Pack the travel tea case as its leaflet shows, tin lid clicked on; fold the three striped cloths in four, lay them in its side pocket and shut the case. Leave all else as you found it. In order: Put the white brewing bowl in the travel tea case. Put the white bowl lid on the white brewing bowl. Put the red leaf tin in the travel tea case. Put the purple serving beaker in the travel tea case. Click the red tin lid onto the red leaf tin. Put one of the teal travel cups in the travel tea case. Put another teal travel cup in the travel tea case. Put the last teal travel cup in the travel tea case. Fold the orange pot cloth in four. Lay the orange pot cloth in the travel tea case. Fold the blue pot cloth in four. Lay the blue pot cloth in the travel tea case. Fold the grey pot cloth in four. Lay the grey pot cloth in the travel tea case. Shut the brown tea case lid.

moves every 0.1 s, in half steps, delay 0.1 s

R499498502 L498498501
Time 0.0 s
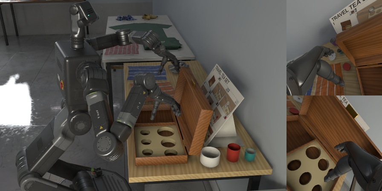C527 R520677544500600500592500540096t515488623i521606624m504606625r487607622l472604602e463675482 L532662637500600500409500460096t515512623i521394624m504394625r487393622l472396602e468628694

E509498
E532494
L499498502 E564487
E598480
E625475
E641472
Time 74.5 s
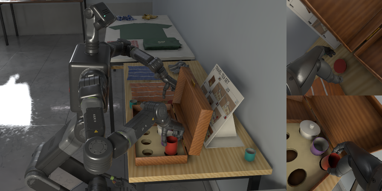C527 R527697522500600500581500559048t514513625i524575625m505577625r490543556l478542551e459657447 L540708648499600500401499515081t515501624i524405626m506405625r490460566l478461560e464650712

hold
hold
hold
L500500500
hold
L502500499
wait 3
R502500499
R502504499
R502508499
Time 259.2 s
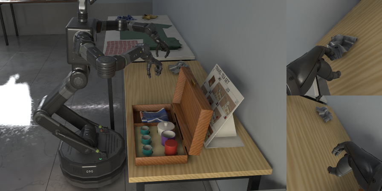C527 R514688693500600500578500563046t515516624i524577625m507578625r490540566l479539559e450643613 L534695804491600500400491502046t515484625i524422625m506422625r490460566l479461560e453647856

B509536500
B505522500
R497500492
hold
hold
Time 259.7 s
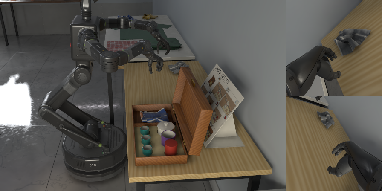C527 R516688703500600500578500563046t515516624i524577625m507578625r490540566l479539559e451643623 L535695815491600500400491502046t515484625i524422625m506422625r490460566l479461560e455647866

hold
hold
hold
hold
hold
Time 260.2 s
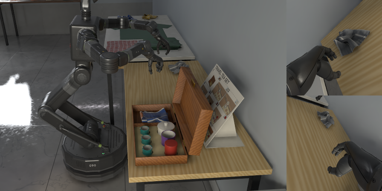C527 R516688703500600500578500563046t515516624i524577625m507578625r490540566l479539559e452643623 L535695815491600500400491502046t515484625i524422625m506422625r490460566l479461560e455647866

hold
hold
hold
R505500514500498500500 L504500498500506500500
R514502529500494500500 L508500497500512498500m500501500
R525506548500490500500 L516502493498520496500
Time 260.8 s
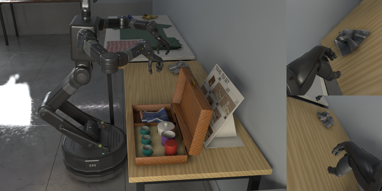C527 R517688705500600500577500564046t515516624i524577625m507578625r490540566l479539559e454644625 L536695814491600500401491505046t515484625i524422625m506422625r490460566l479461560e455647866

R532508558500488500500t500499500i500501500 L521502491498526496500i500501500
R534510566500488500500 L523504489498530496500
R536510568500488498500 L523502489498530496500t500499500
R536510568498488498500 L523504489498530496500
R534508566500488498500m500501500 L523502489498528496500
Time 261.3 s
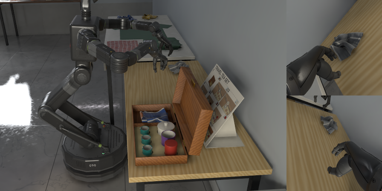C527 R525691720500600500570500571047t515516624i524578625m507578625r490540566l479539559e468647637 L542696812494600501404494528045t515484625i524423625m506423625r490460566l479461560e457649864

R534510566500488500500 L525504488498530496500
R534512564500488500500e544506559 L527504488498530496500t500499500
R534514566500486498500e542504561 L527506488498530494500i500501500m500501500
R534514566500486498500t500499500i500501500 L527510486498528494500i500501500m500500501
R532516566502488498500 L525512486498528496500m500501500
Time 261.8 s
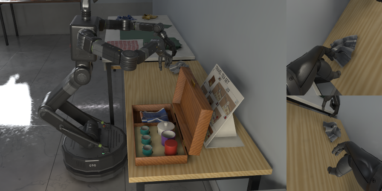C527 R534695737500600500562500579048t515516624i524578625m507579626r490540566l479539559e479649653 L549698809498600501414498551044t515483625i524424625m506423625r490460566l479461560e462651859

R532514566502488498500 L523514483498530498500
R528514560500488498500 L521516483500528498500
R525510552500490498500m500501500 L519518485500524498500
R518508537500492500500 L515514487498518498500
R512504527 L511508491498512498500
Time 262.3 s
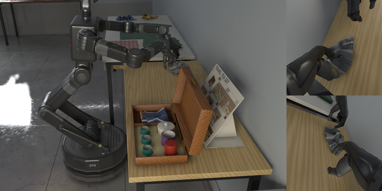C527 R542699752500600500554500584049t515515624i524579625m507579626r490540566l479539559e485652668 L555703805499600500428500570043t515482625i524424625m506424625r490460566l479461560e467654851

R505502512 L505502492500506498500
R500498504502500498500
hold
L498498500
hold
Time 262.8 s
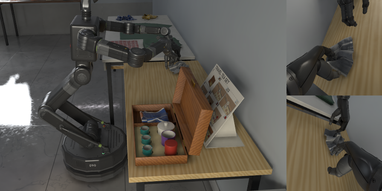C527 R543699754500600501552499585049t515515624i524579625m507579626r490540566l479539559e486652669 L556704804500600499431501572043t515482625i524424625m506424625r490460566l479461560e468654849

hold
hold
R500498498
hold
R498498498
hold
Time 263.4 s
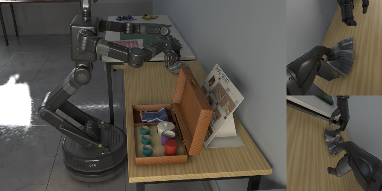C527 R543699754500600501552499585049t515515624i524579625m507579626r490540566l479539559e486652669 L556704804500600499431501572043t515482625i524424625m506424625r490460566l479461560e468654849

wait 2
L498502498
L498510498500502500500
L498520496500504500500
L496524496500506500500
L496526496500506500500
L496526498500506498500
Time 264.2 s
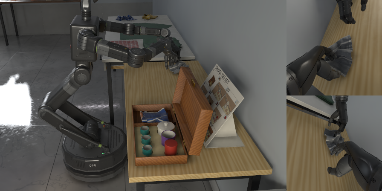C527 R543699754500600501552499585049t515515624i524579625m507579626r490540566l479539559e486652669 L556708804500600499433500574043t515482625i524424625m506424625r490460566l479461560e468657848

L498524496
L498522496500504500500e505504490
L498516496
L498510498500502500500
hold
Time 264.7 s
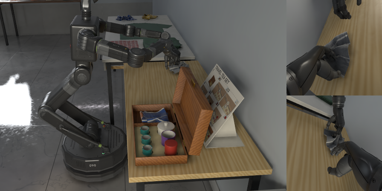C527 R543699754500600501552499585049t515515624i524579625m507579626r490540566l479539559e486652669 L556714803500600499436501577043t515482625i524424625m506424625r490460566l479461560e469659846

hold
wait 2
L498500500
L498502500
L498504500
L498506498
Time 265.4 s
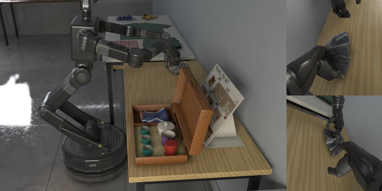C527 R543699754500600501552499585049t515515624i524579625m507579626r490540566l479539559e486652669 L556715803500600499436501577043t515482625i524424625m506424625r490460566l479461560e469659846

L498506498
L496506498
L496506500
L498506500
L498506500
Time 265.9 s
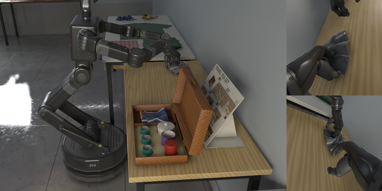C527 R543699754500600501552499585049t515515624i524579625m507579626r490540566l479539559e486652669 L556717803501600499436501577043t515482625i524424625m506425625r490460566l479461560e469660846

Lm500499501
L498508500
hold
hold
hold
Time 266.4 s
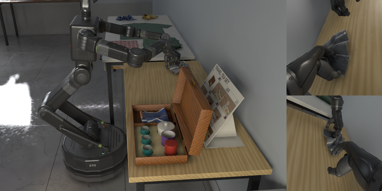C527 R543699754500600501552499585049t515515624i524579625m507579626r490540566l479539559e486652669 L556717803501600499436501577043t515483625i524424625m506425625r490460566l479461560e469660845

Lt500497500i500503500m500502501
L496506500t500494500i500505500m500504501
Lm500504500
Lt500495500i500505500m500505500
Lt500495500i500505500m500505500
Lt500495500i500505500
Lt500494500i500505500m500505500
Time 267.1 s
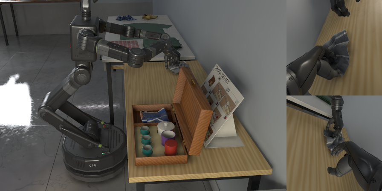C527 R543699754500600501552499585049t515515624i524579625m507579626r490540566l479539559e486652669 L556717803501600499436501577031t515478625i524432625m506432625r490460566l479461560e469660845

Lt500494499i500505500m500505500
L498508500t500493499i500505500
Li500505500m500504500
Li500505500m500504500
Lt501496501i500505500m500504501
